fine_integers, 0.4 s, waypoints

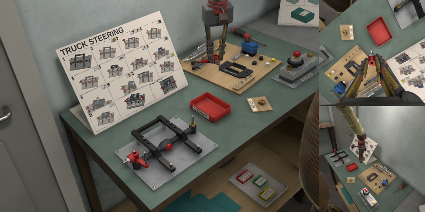R 569 75 1041, 0 0 -100, 44 90 0, 22. Base. Camera -200 773 1621, 68 -40 -61, -55 -83 -7
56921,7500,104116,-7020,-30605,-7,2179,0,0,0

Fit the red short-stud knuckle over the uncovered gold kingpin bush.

54210,11677,104168,-27,-31384,-42,0,16,3,0
